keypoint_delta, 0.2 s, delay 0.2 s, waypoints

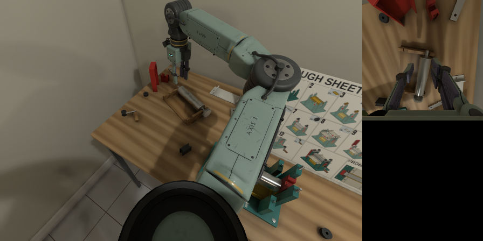R -6 427 579, 1 100 0, 70 -1 71, 42. Base. Head 2 52. Camera 1340, 0 79 62, 100 0 0

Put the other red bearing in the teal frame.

R472492545507501493490500507 B500500500 E498500
